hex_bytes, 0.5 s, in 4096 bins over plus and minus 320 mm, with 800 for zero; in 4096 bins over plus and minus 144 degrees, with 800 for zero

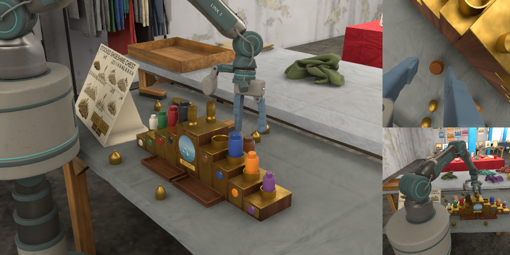R 132 508 1222, -9 98 -18, -91 0 42, 59. Base. Camera 1340, -1 38 92, 100 3 0

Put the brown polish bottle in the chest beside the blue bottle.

7B87F696980A80B803594800800800
